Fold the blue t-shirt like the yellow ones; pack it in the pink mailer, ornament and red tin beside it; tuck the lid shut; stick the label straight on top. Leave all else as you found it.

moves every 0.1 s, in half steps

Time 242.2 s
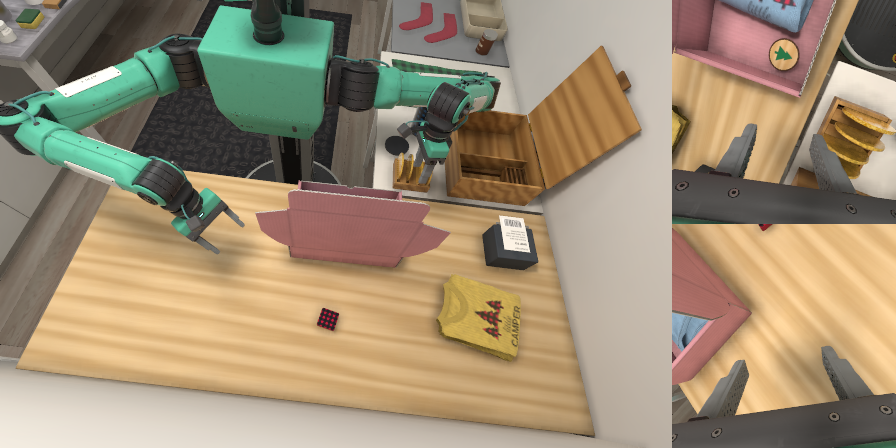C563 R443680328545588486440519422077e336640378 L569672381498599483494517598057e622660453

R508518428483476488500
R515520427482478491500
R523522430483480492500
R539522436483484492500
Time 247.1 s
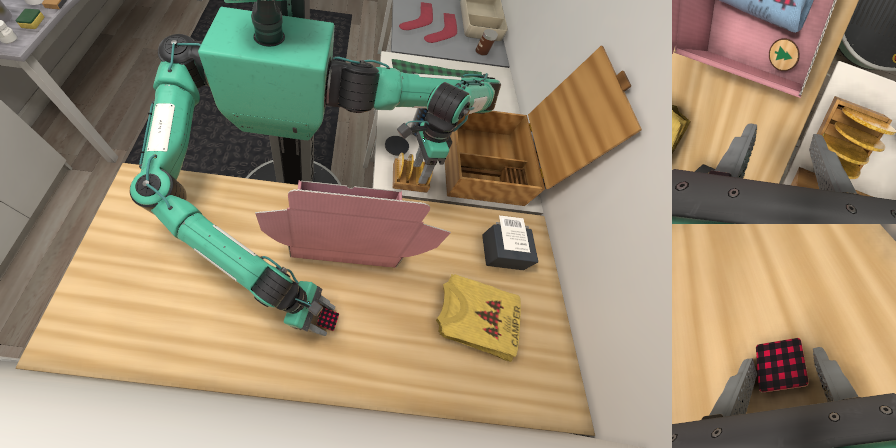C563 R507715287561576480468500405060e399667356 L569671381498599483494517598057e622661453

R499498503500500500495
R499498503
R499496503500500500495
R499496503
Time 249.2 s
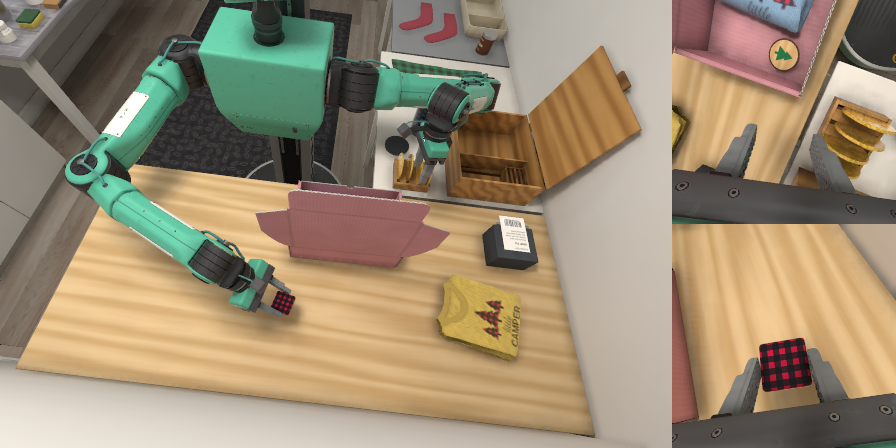C563 R475694294561577479468500405049e369657359 L569671381498599483494517598057e622661453

R414478524
R417480530500498500500e425490533
R417482536500496500500
R421482543500494500500
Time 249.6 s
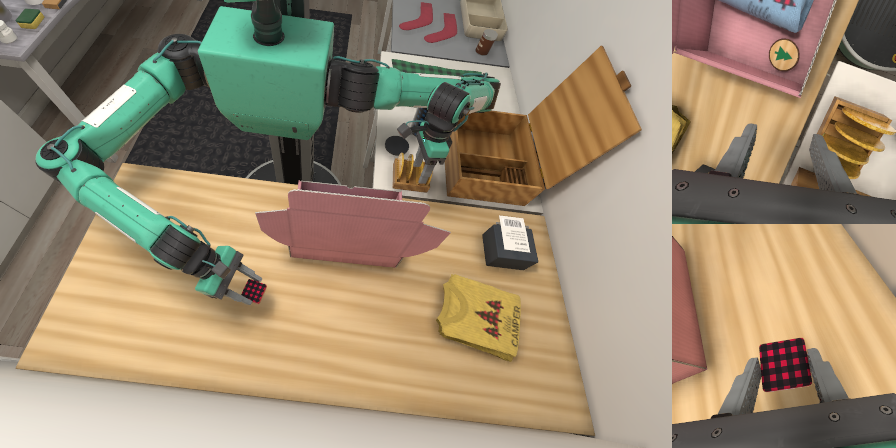C563 R458690301561576480470500405049e352655367 L569671381498599483494517598057e622661453

R424486550500492500500
R434486561500490500500
R445488572502490499500
R465488582502490499500
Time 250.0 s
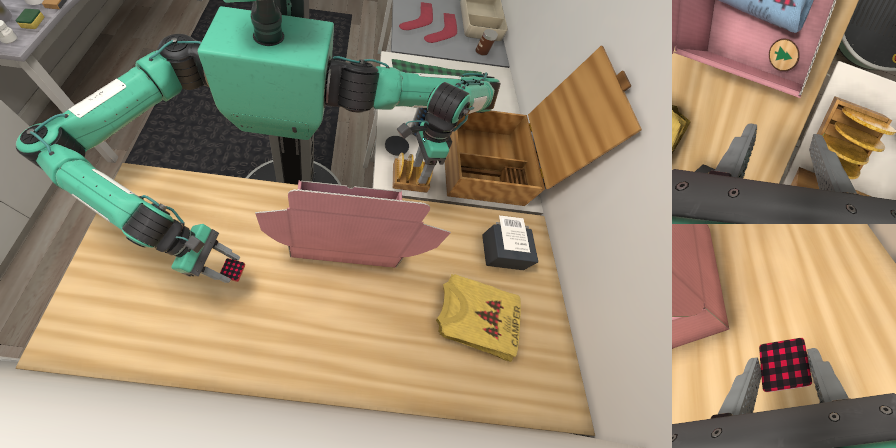C563 R444687315563576484476500403049e337655377 L569671381498599483494517598057e622661453

R486490590500490500500
R499494593501490502500e469494528
R502496594501490502500e471492527
R505496592500490500500e479492521
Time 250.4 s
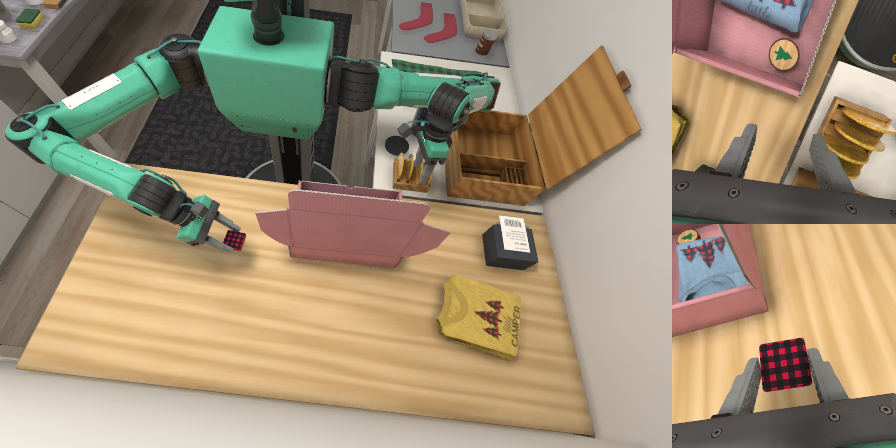C563 R444686334563577488483499401049e329654384 L569671381498599483494517598057e622660453

R513496591502490499500 Le500498496
R535498581502492499500e505498496
R557496566500492500500
R572502555500492500500
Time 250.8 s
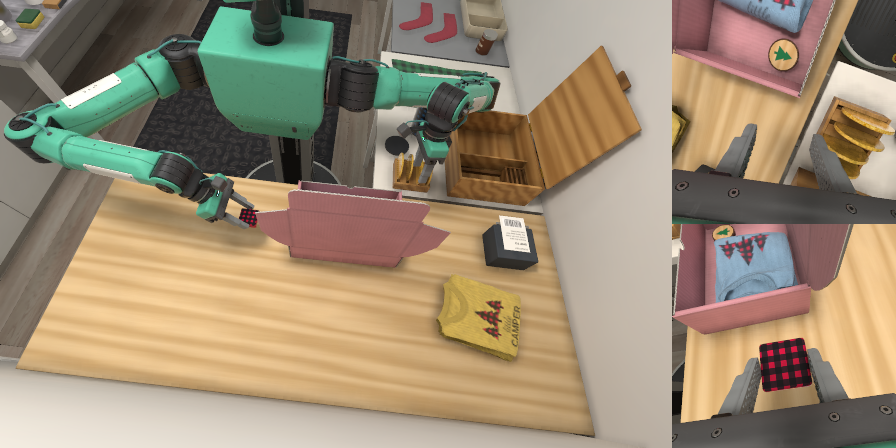C563 R454686350564577493489500401049e329653383 L569671382498599483494517598057e622661453

R579498543500494500500
R582498530500496500500
R586496520
R587498508499498498500e581492447
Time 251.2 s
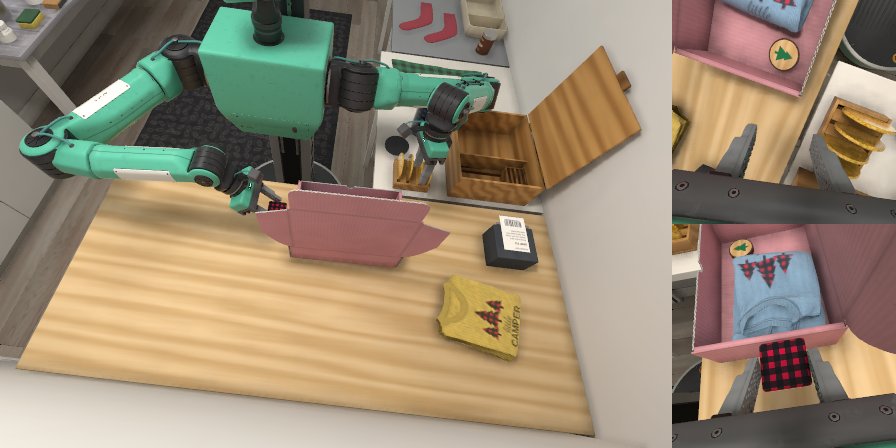C563 R473686356564577495492500400049e344652371 L569671381498599483494517598057e622661453

R587498502e579490452
R587498497
R589500496
R588500495
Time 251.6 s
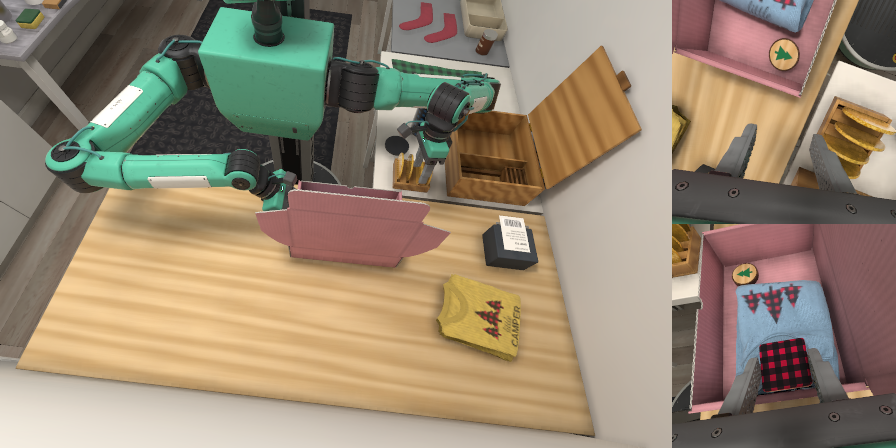C563 R492686354564577495492500400049e362650362 L569671381499599483494517598057e622661453

R586500495
R586500495
R588502495
R588502495e590496485
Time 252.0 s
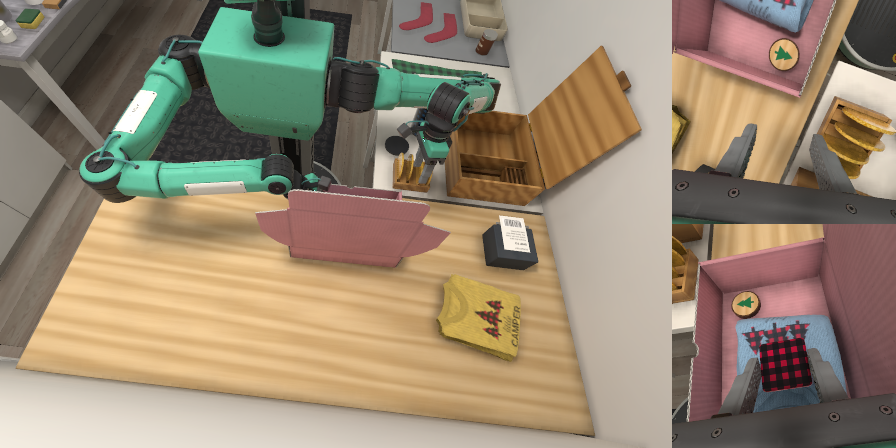C563 R512687353564577495492500400049e381650356 L569671381499599483494517598057e622661453

R585504494e587494488
R585506494
R585510494
R581524494
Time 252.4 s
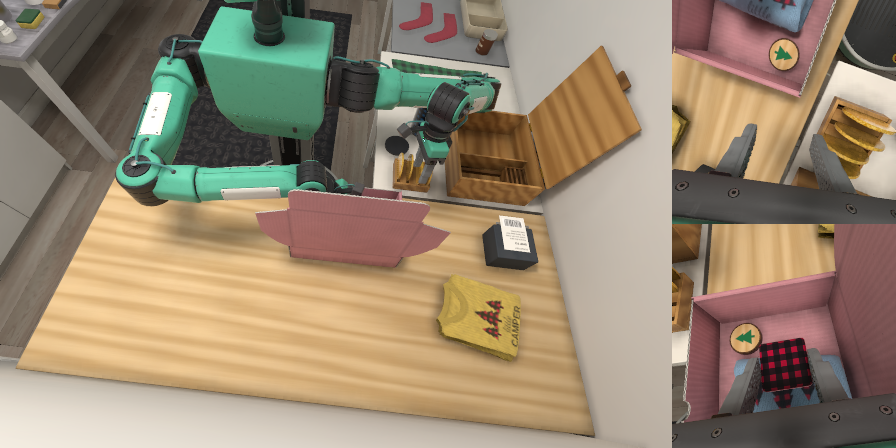C563 R531690351564577495492500400049e400650354 L569672381498599483494517598057e622660453

R573538495
R560544496
R547542496
R531532496
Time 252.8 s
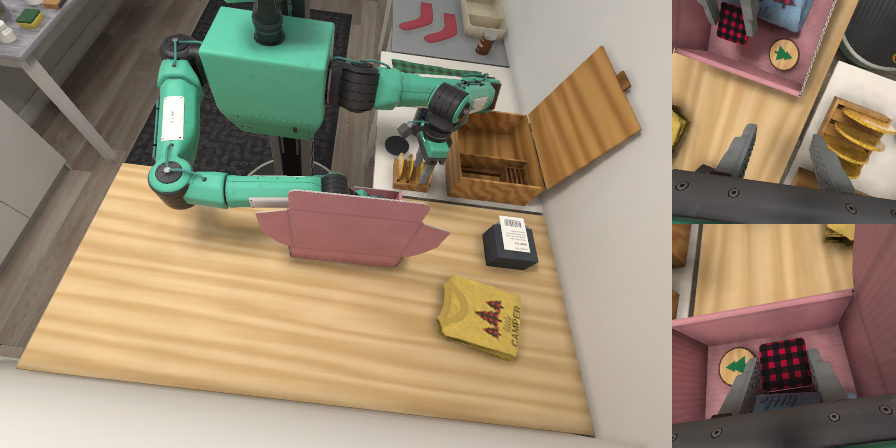C563 R544699349564577495492500400049e414655355 L569672381498599483494517598057e622660453

R520524500
R510510502
R503500501
hold
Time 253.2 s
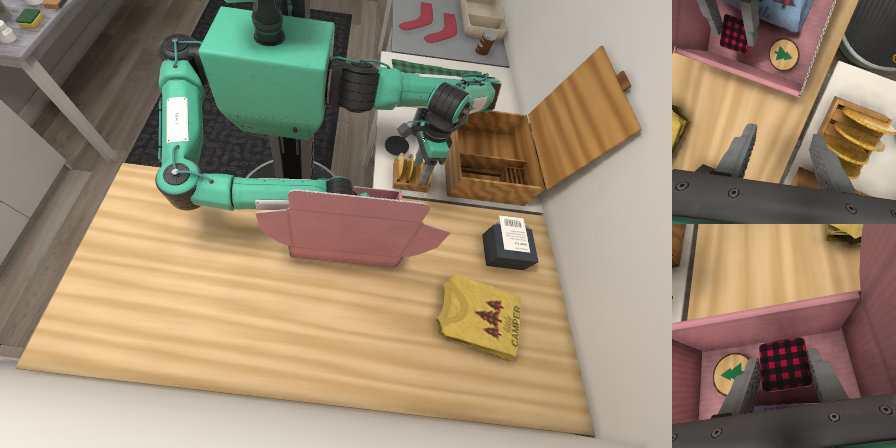C563 R546702349564577495492500400049e417657356 L569671381498599483494517598057e622660453

hold
R499504503
R499512503
R500522500
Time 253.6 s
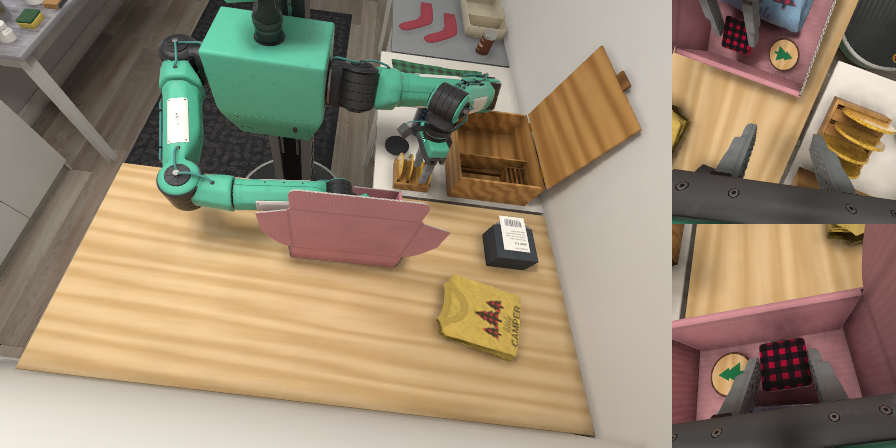C563 R546704349564577495492500400049e418658356 L569671381498599483494517598057e622660453

R500526500
R500530500
R501528502
R501522502
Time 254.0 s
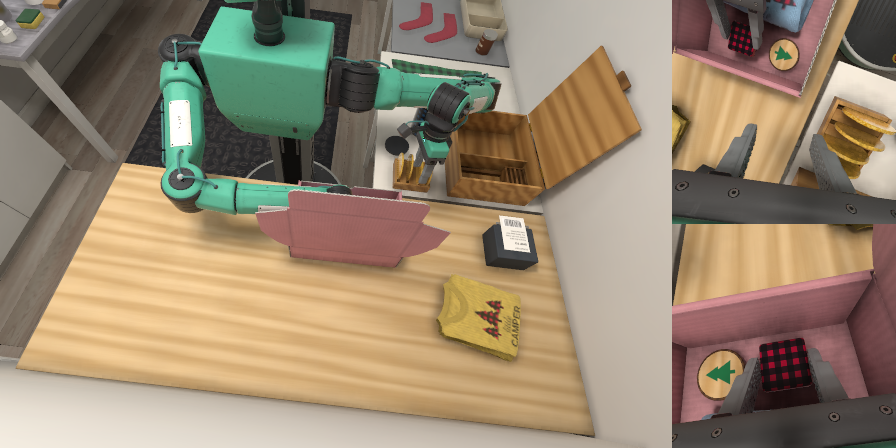C563 R546710349564577495492500400049e418662357 L569671381498599483494517598057e622660453

R499514503
R498506501
hold
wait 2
R499500503
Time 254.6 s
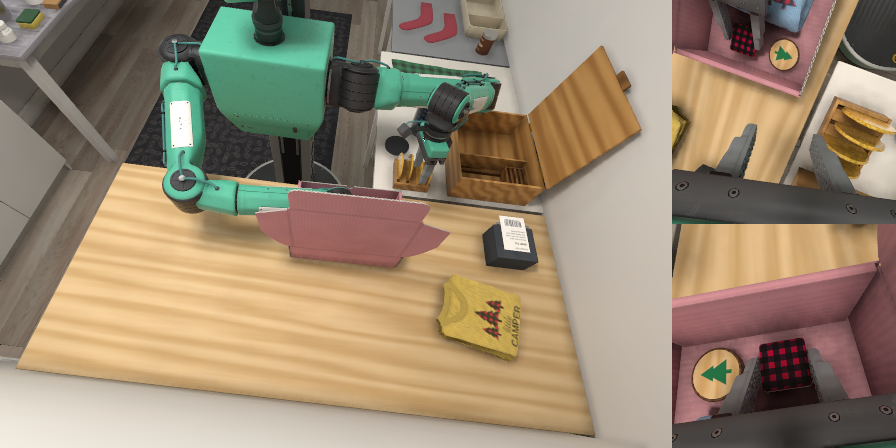C563 R547712349564577495492500400049e418663357 L569671381498599483494517598057e622660453

R499502503
R498502501
R498502501
R496504502
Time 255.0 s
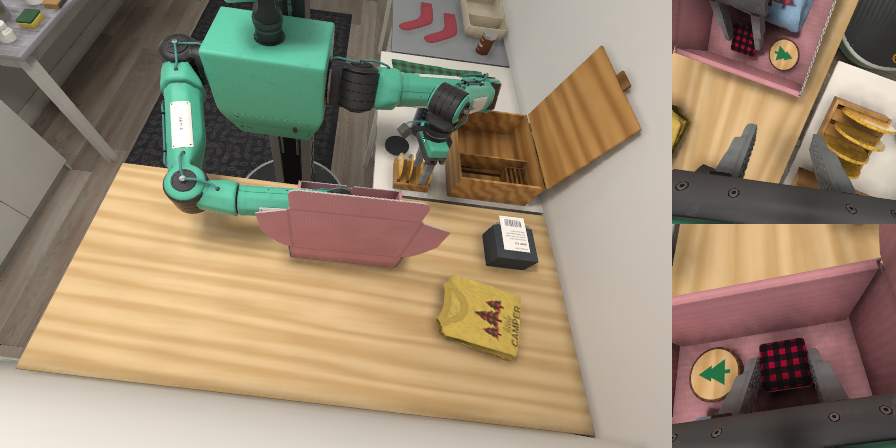C563 R547713348564577495492500400049e419664357 L569671381498599483494517598057e622660453

R497504503
R499504503
R499504503
R499504503
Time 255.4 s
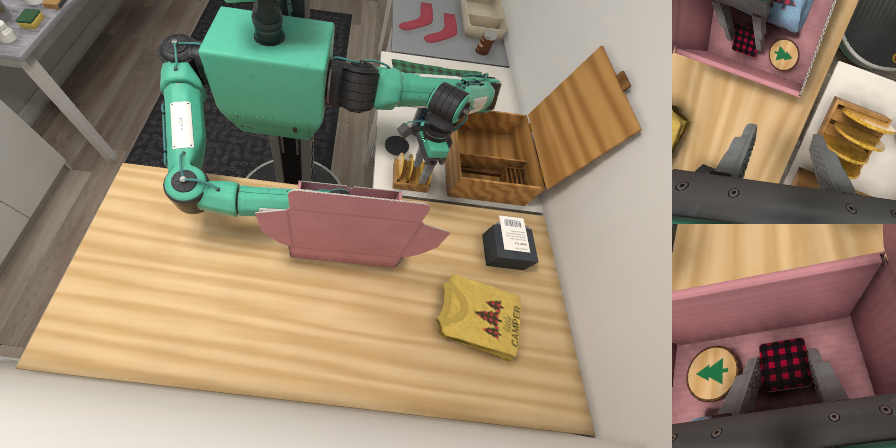C563 R546714349564576495492500400049e418664357 L569671381498599483494517598057e622660453

R499498503
hold
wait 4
R498498501500500500510
hold
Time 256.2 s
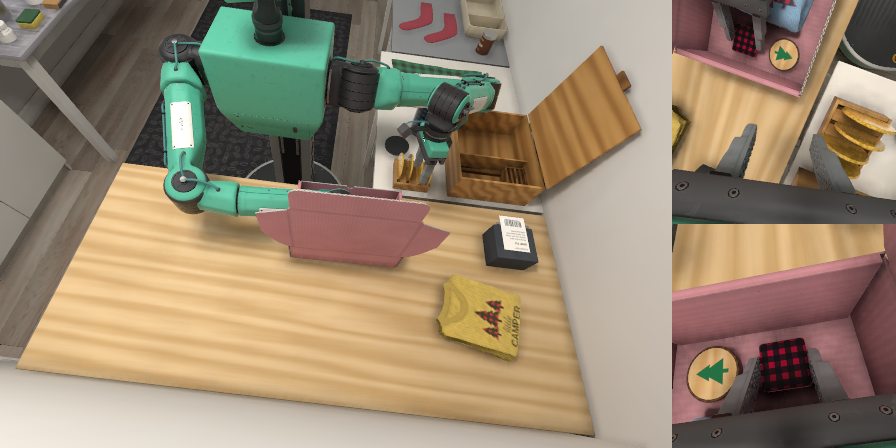C563 R547714349564577495492500400049e419664357 L569671381498599483494517598057e622660453

hold
hold
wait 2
R497486503
R497472503
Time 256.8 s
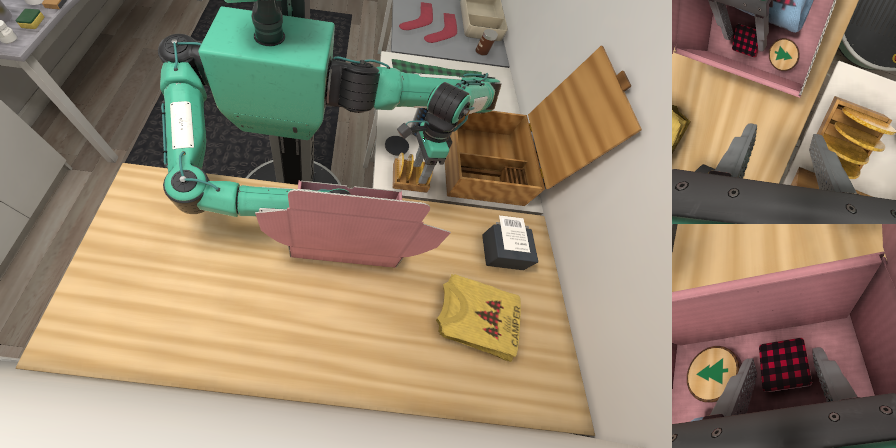C563 R546713349564577495492500400059e418664357 L569672381498599483494517598057e622660453

R493456503
R488446503
R478436506
R468430508
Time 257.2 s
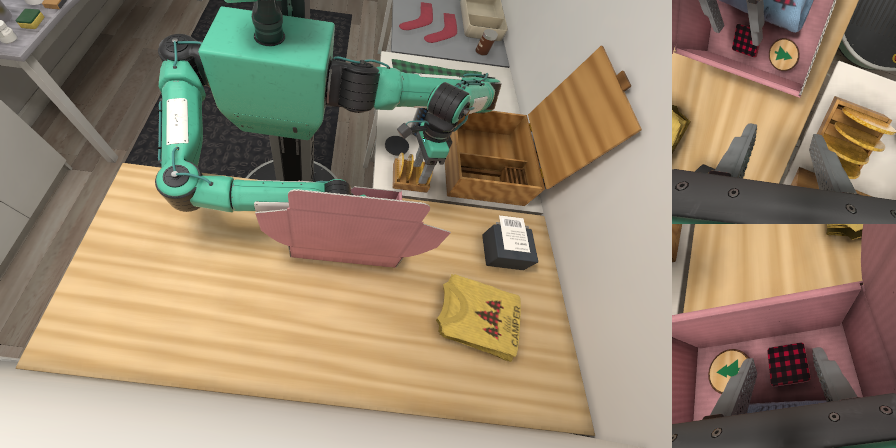C563 R544702349564577495492500400059e416658356 L569672381498599483494517598057e622660453

R457432511
R446440516500500500497
R438448518
R432456516
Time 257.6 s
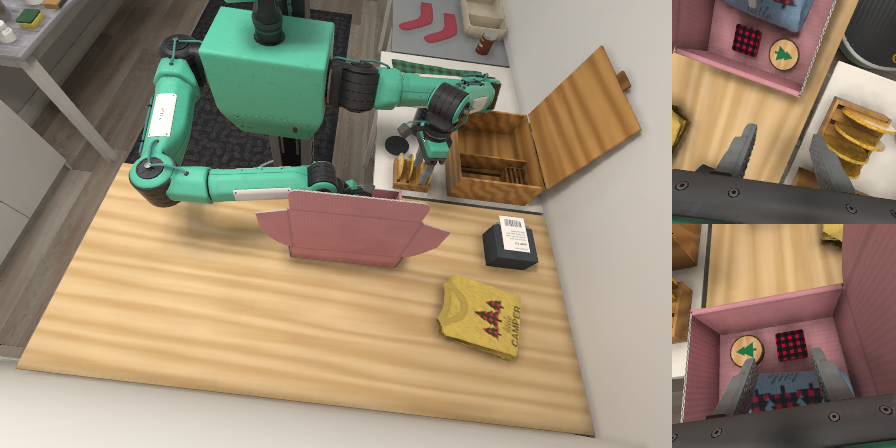C563 R533689352564576494492499400056e405651354 L569671381498599483494517598057e622660453

R429462517
R427468518500500500496
R424472517
R422474516
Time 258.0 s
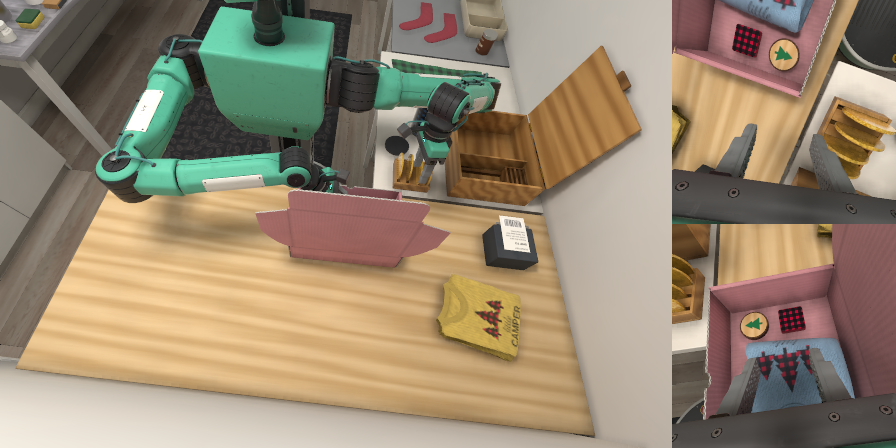C563 R518682355564576494492499400052e389647355 L569671381498599483494517598057e622661453

R422476516
R422480516501500502495e427486514
R422484516
R423486516
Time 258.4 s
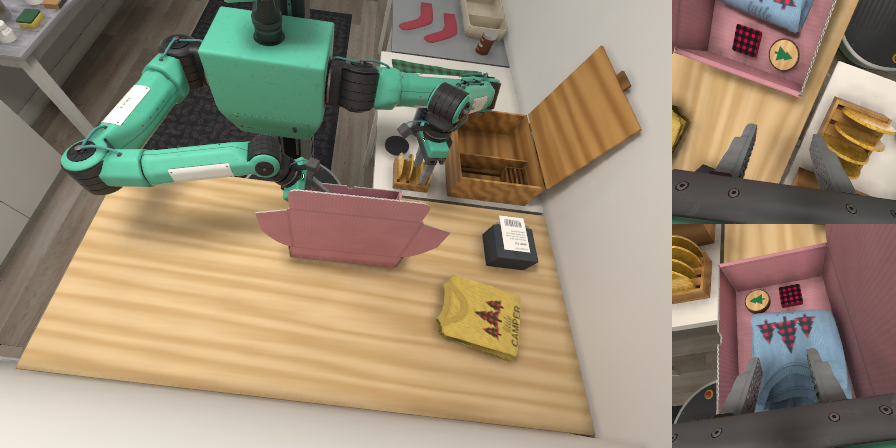C563 R501678358564577494491499400047e373645358 L569671381498599483494517598057e622660453

R432490514
R441494512500498500497
R455496508
R468498506
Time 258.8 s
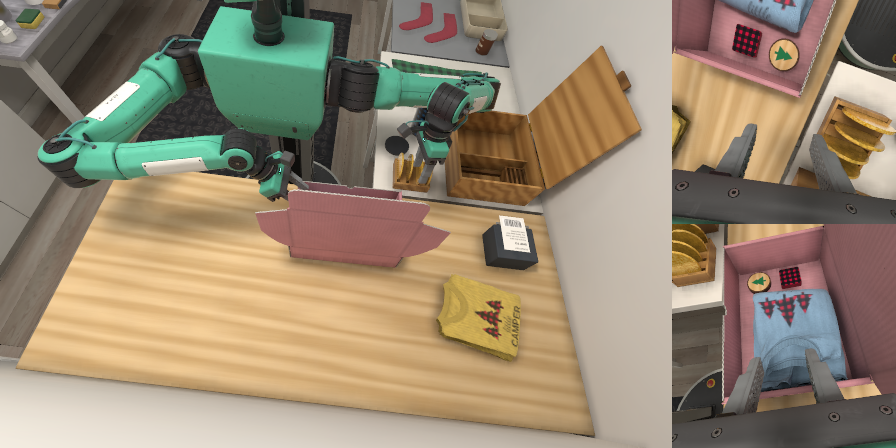C563 R488676361564576495492500400044e361645362 L569671381498599483494517598057e622661453

R482500504
hold
R499498503
R499498503
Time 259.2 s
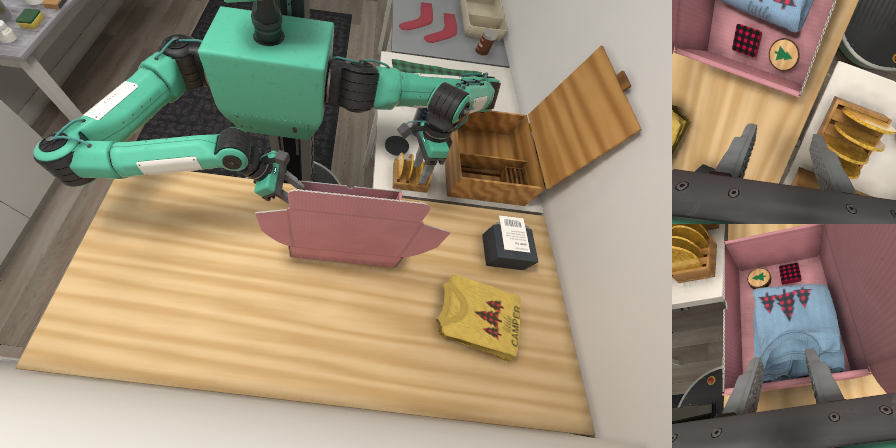C563 R486676361564577495492500400044e359646363 L569671381498599483494517598057e622661453

hold
R496498502 L496498502
R495498498 L496498500 B499501500
R494498496 L494498496 B497502500
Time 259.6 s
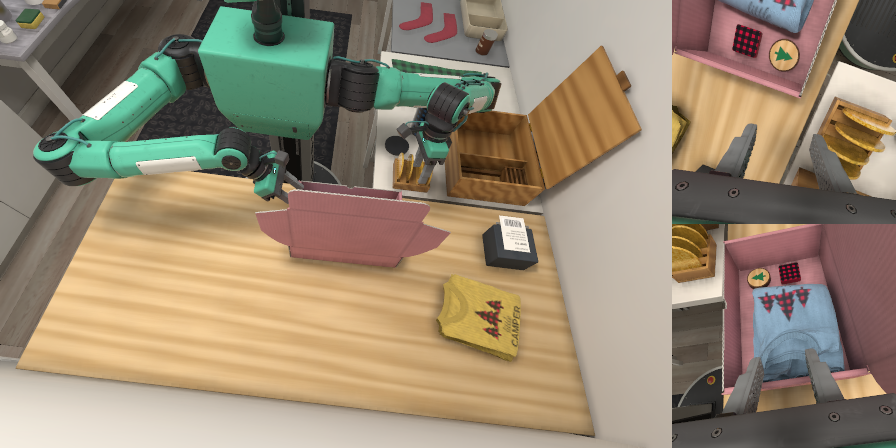C563 R486676361564577495492500400044e358646363 L569672381499599483494517598057e623660453

R494498496 L493498494 B496503500
R491498495 L491498495 B495503500
R490498492 L489498494 B495504500
R487500491 L487498491 B494505500
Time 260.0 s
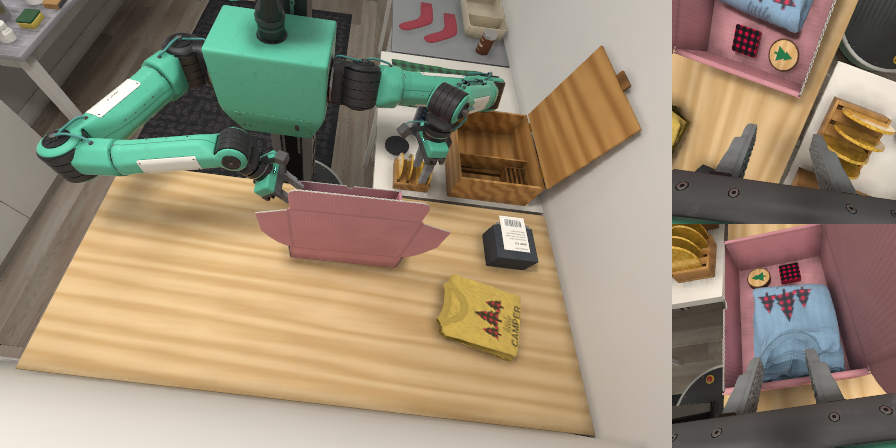C563 R486676361564577495492500400044e358646366 L569671381499599483494517598057e625659452

R486498489 L488498488 B493505500
R485498487 L485498487 B492505500
R485498487 L483496486 B491506501
R483498486 L482498484 B490507501
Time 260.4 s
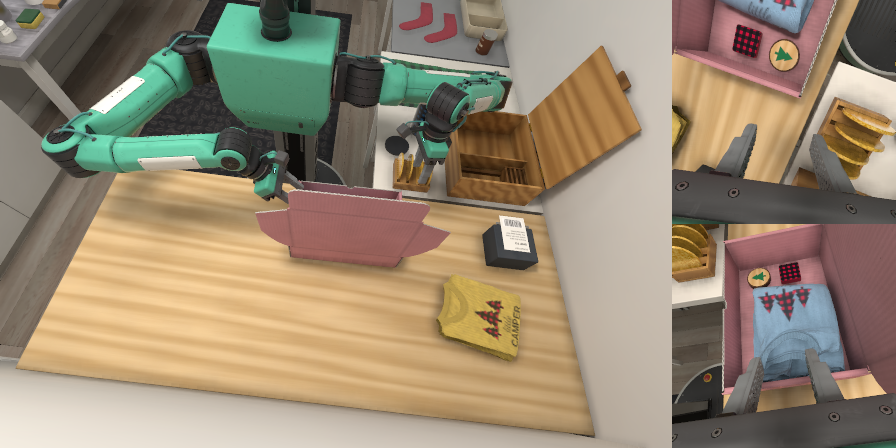C563 R486676361564577495492500400044e359647370 L569671381499599483494517598057e628656450

R484498483 L482498484 B489508500
R481498482 L481498482 B489508500
R478498481 L478498481 B488508499
R475498483 L475496485 B487509499
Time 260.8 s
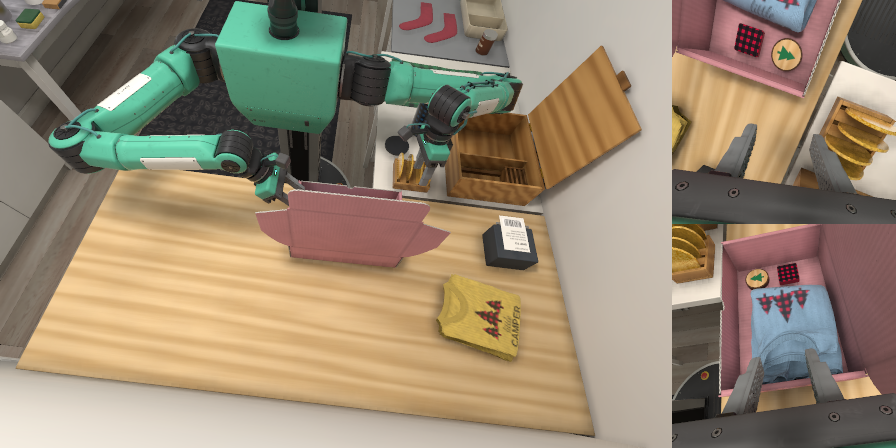C563 R486677359564577495492500400044e359648376 L569672380499599483494517598057e632653448

R476496487 L474494488 B485509500
R476496487 L474496488 B485509501
R473498484e491504504 L471496485 B486509500
R468500479 L468496479 B487510500
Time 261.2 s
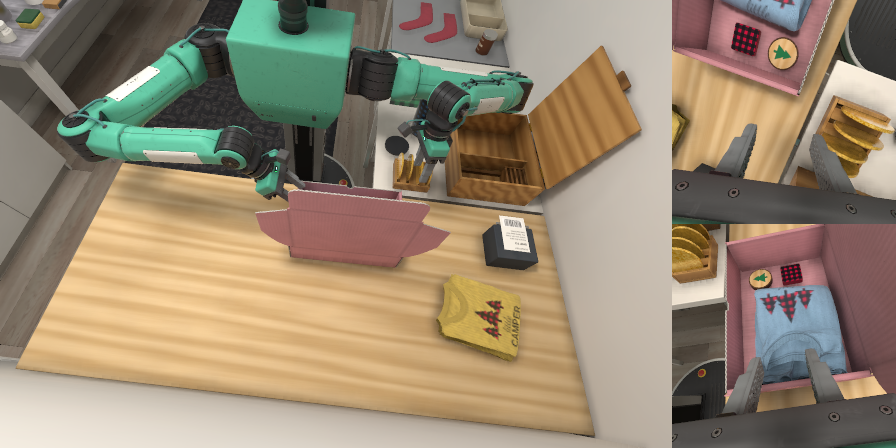C563 R486676361564577495492499400044e359649384 L569671382499598483494517598057e637650445

R472502473500502500500 L472500473 B487510501
R478502477 L476500476 B488510501
R477500480 L477500478 B488510500
R475500479 L475500479 B487510500
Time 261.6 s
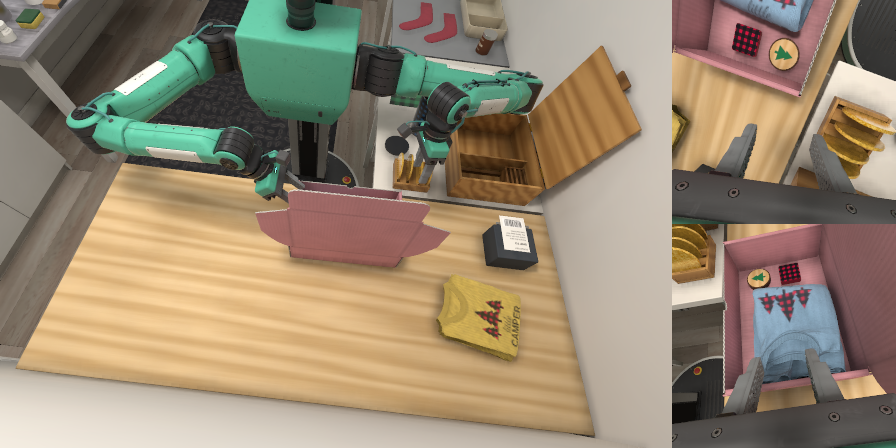C563 R486676361564577495492500400044e361650392 L569672381499599483494517598057e641646442

R477500478 L475498479 B487510501
R477498478 L475498479 B487510501
R477500478 L477500478 B487509500
R477502480 L477500480 B487509500
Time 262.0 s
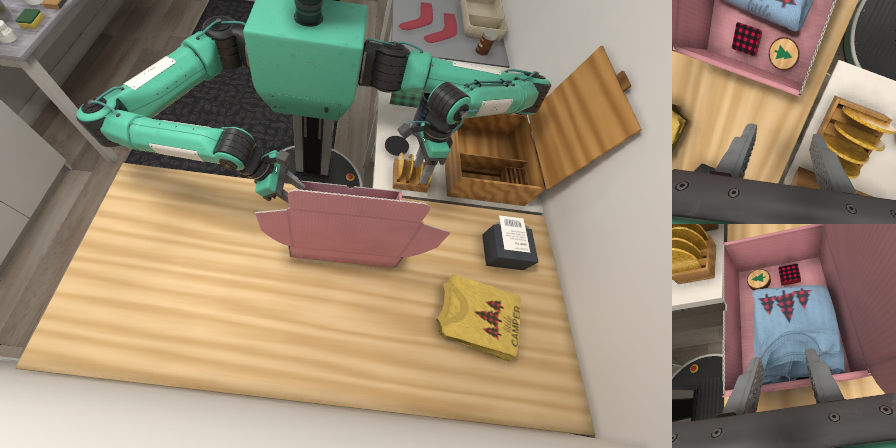C563 R486676361564577495492500400044e364651398 L569671381499599483494517598057e644644439

R476500482 L476498480 B487509500
R478500481 L476498482 B488509500
R480500481 L479500483 B489508500
R481500482 L481500482 B489508500
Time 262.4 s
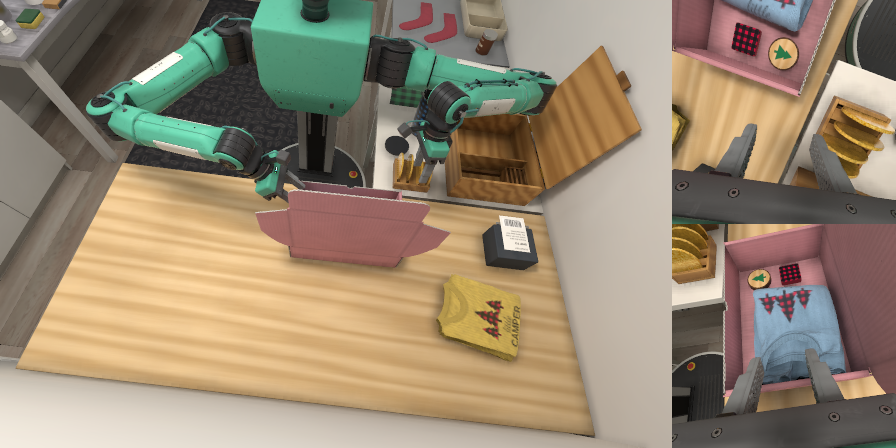C563 R486676361564577495492500400044e367652404 L569671381499599483494517598057e646642437

R482500484 L481500482 B490507500
R483500486 L481498487 B491507500
R485500487 L483500488e492494484 B491506501
R486500489 L485500487e494492487 B492505500
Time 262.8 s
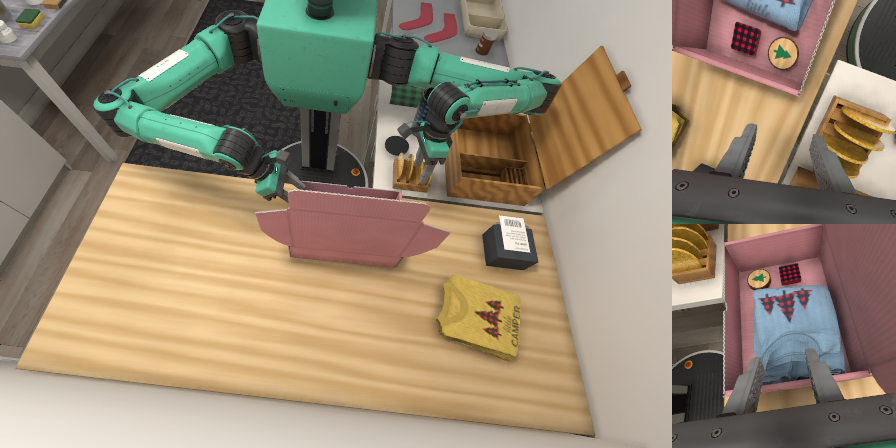C563 R486676361564577495492500400044e369653409 L570672382499599483494517598057e647640436

R488500492 L487498491 B493505500
R488500492 L486498493500502500500 B494505500
R492502493 L490500493 B495504500
R493500494 L491500495 B496502500
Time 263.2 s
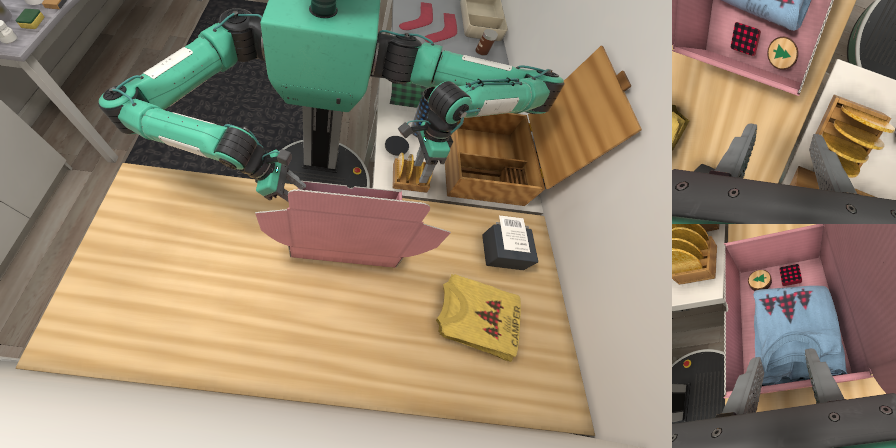C563 R487676361564577495492500400044e371653412 L570671382498599483495517598057e648638435

R492500497 L492498497 B497502500
R493500499 L493498499
B499501500
R498502501
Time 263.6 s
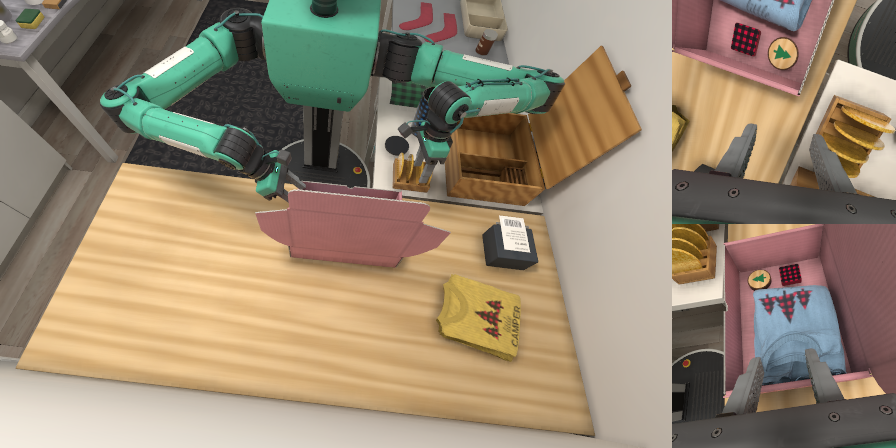C563 R487676361564577495492500400044e371653413 L569671382498599483495517598057e648638435

hold
hold
hold
R490498502 L504498494500500504497
R482496504499500498500 L510496484502502508500
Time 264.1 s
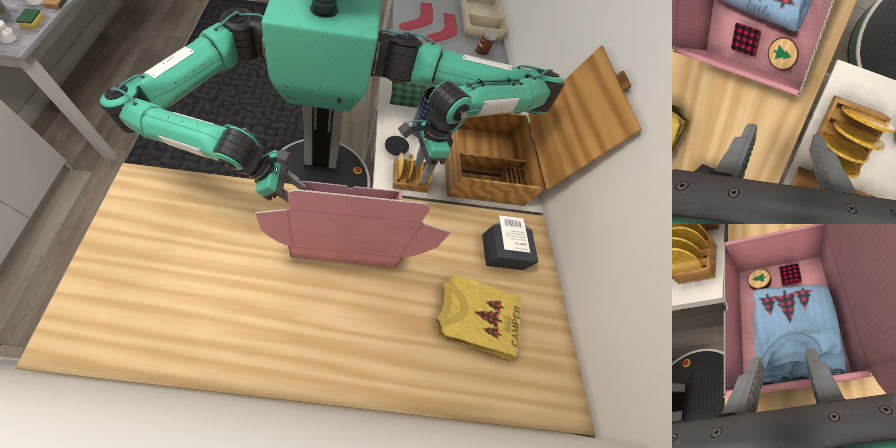C563 R486676361564577495492500400044e371653413 L570671381497599483495517598057e649638436

R473494504500500496500 L514492474502502514500
R464490499499500494500 L518490463502504519500
R457486493498500492500 L522488452505504524500
R452484491500500491500 L524484443504506529496
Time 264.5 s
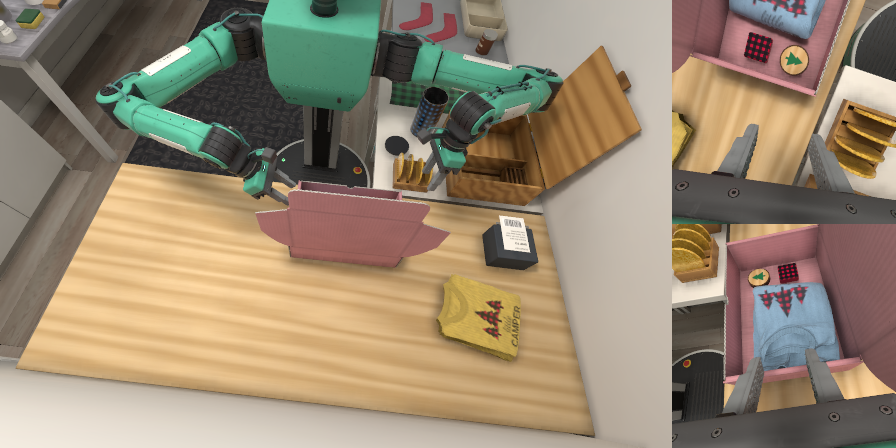C563 R479674361567574494492500400044e366655417 L574669373483598486495513599054e650641439

R452482487500500491500 L522482439505506531500
R455480483500500491500 L520482438505506531500
R458480480498500492500 L517482437504506529500
R460478476498500492500 L515482436503506530497
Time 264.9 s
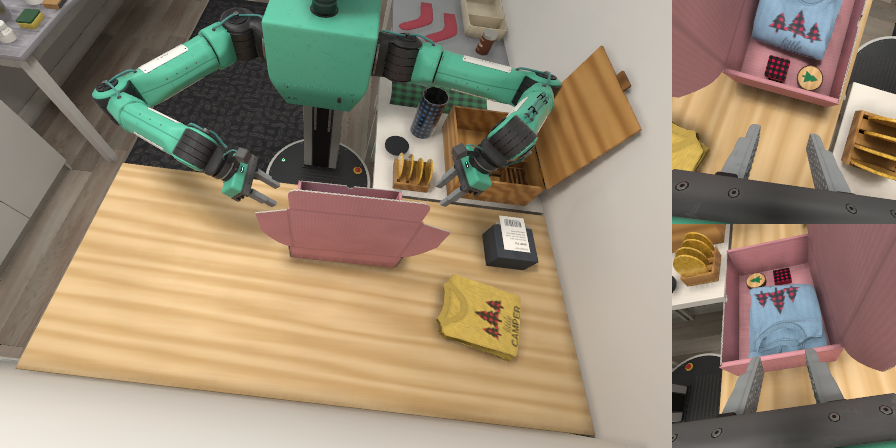C563 R469670357572569494492500400044e361657422 L579665359461592492498508600050e650642438

R464476475500500491500 L508480437504506531500e482496462
R468476473500500491500 L504480437505506531500
R470476468500500491500 L501478436504506529500
R472474464500500491500 L498482435505506531500
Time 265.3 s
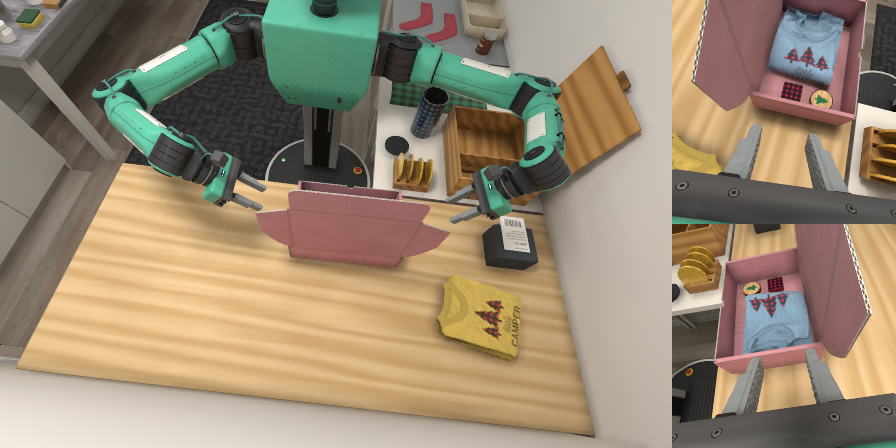C563 R462664350576565494492501400044e361657423 L581661344440580498502503600047e646642430

R476472458498500492500 L497480435505506531500
R478470453498500492500 L496480438504506529500
R482470456498500492500 L493482446504504527500
R486476460499502494500 L492484453502504523497
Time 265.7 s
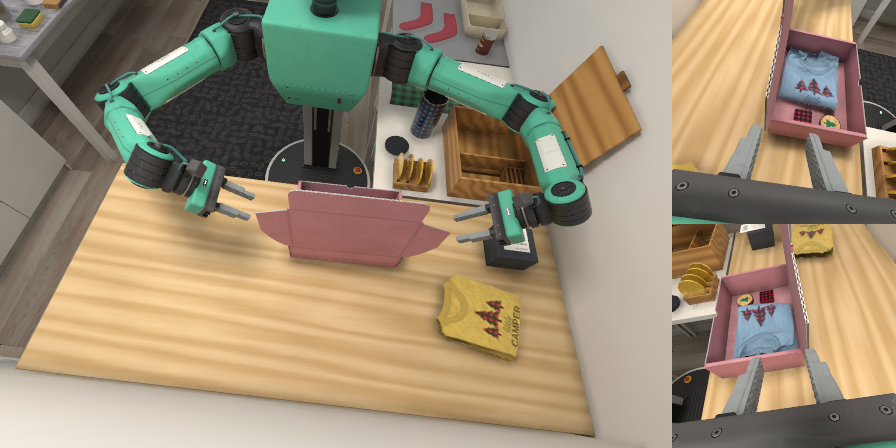C563 R458658340580560494492501400044e364657419 L581657330424565505506500600047e639643418

R490480469499502494500 L493486466501504517500e460500448
R494486478 L493490479502502510500
R495492489499500498500 L494494492501500506500
hold
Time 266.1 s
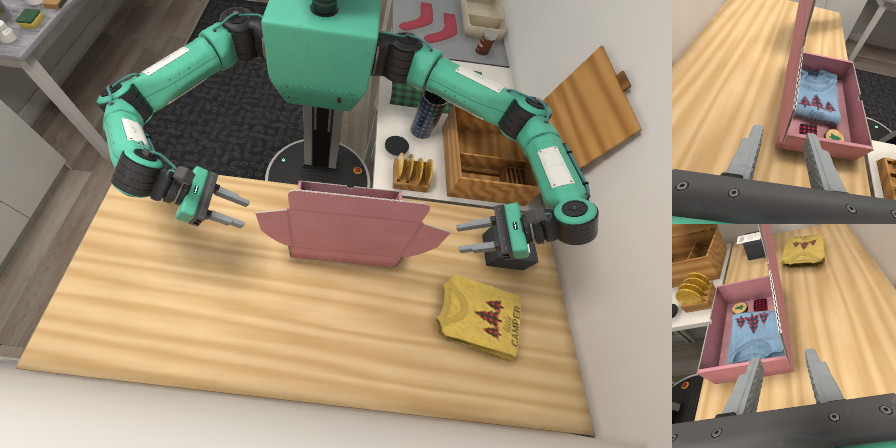C563 R456655334582557494492501400044e367655417 L580655324418557507508499600044e635643413

hold
hold
hold
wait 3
R497502503
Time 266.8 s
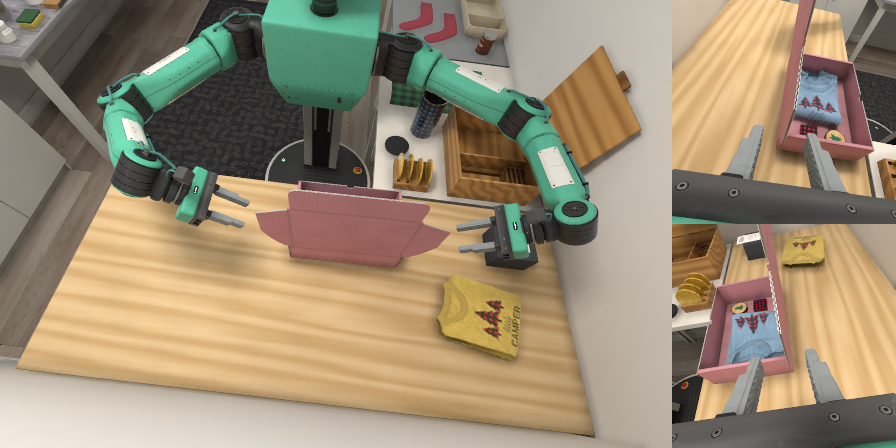C563 R456655334582557494492501400044e367655417 L580655324418557507508500600044e635643413

R497504503
hold
hold
hold
R503502503 L493502503
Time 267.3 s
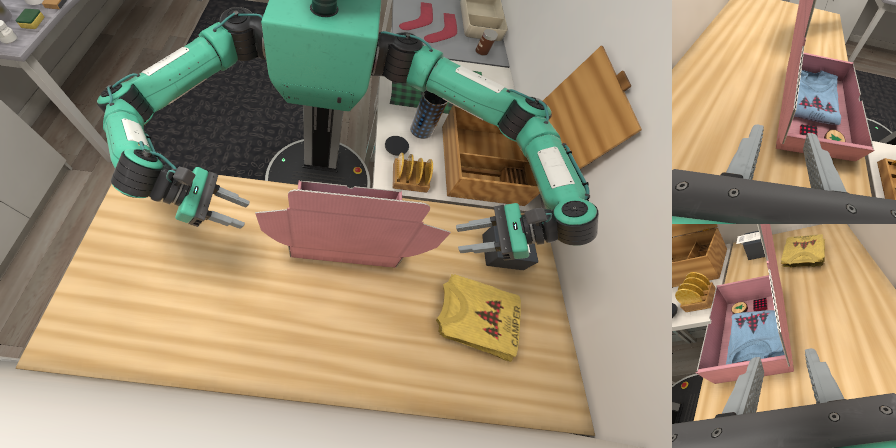C563 R456655334582557494492501400044e367656417 L580655324418557507508500600044e635643413

R510506502500500500497 L486504504500500500497
R516510501 L480510505
R520514500500500500497 L477512506500500500497
R524518500 L470516507
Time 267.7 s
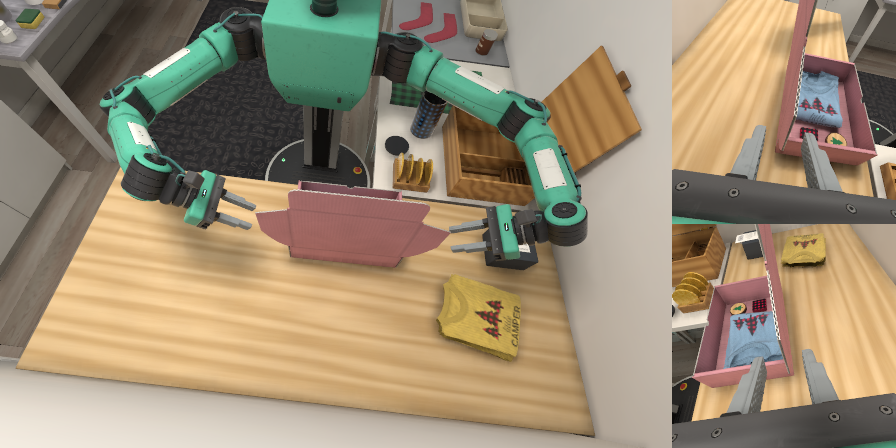C563 R460658334581558494492501400038e369656415 L576657325418557507508499600038e635644413

R529520500499500498497 L466518507500500500497
R531520501 L464520508
R531520501500500500497 L466518507500500500497
R527516501 L469516505
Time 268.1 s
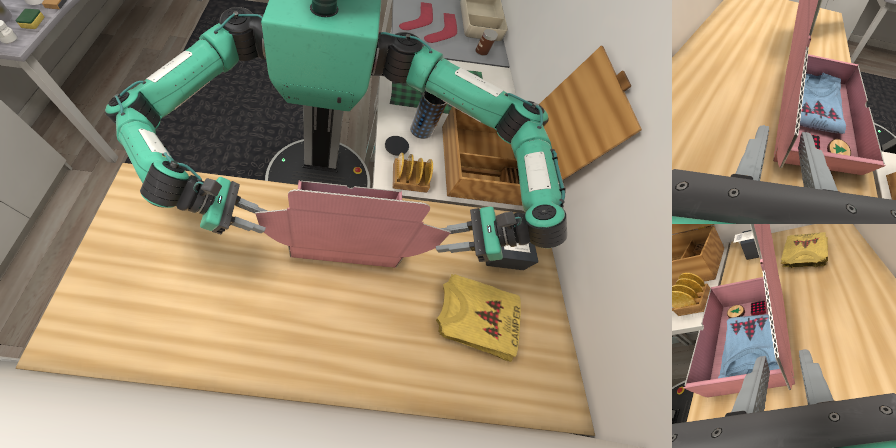C563 R467662333582557494492501400032e372659413 L569662325418557507508499600032e635646412

R522514501500500500497 L474514505499500498497
R516512501 L478510506
R510508502500500500497 L484506503500500500497
R505504502
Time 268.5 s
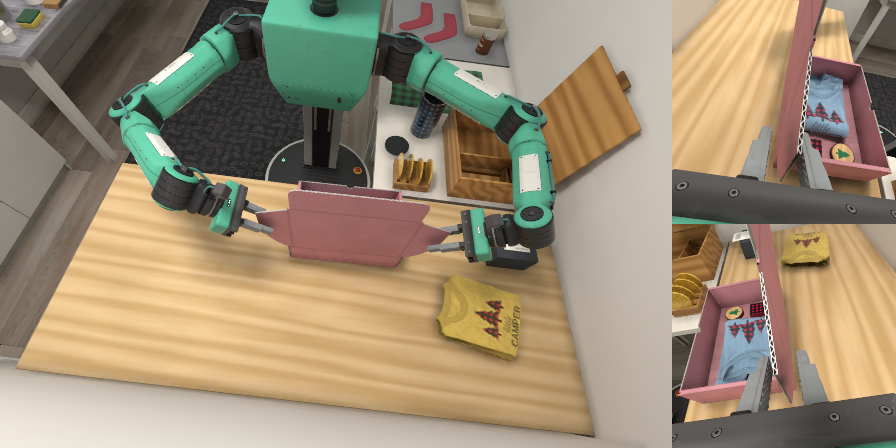C563 R471664333582558494492501400026e374660412 L565664326418557507508499600026e634647412

R502502504499500498497 L497500503500500500497
hold
R497498503500500500497 L497498503500500500497
hold
